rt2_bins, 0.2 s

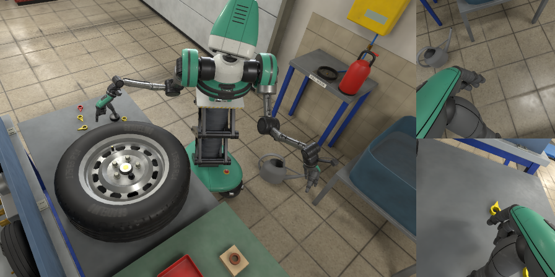R 95 -660 53, 27 10 -96, 35 -94 1, 63, tips 15 -6 124, 16 100 125, 6 44 74, -10 40 66, -21 39 60. L 618 372 132, 55 -10 -83, 55 -70 45, 96, tips 15 12 123, 21 -106 124, 4 -106 125, -13 -107 122, -28 -104 102. Base. Camera 1251 -294 1185, -66 14 -74, 8 99 11

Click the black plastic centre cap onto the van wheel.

0 122 133 128 121 147 144 87 128 128 128 128 128 128 128 128 128 128 128 128 128 128 128 128 128 128 128 128 128 0 128 128 128 128 128 128 128 128 128 128 128 128 128 128 128 128 128 128
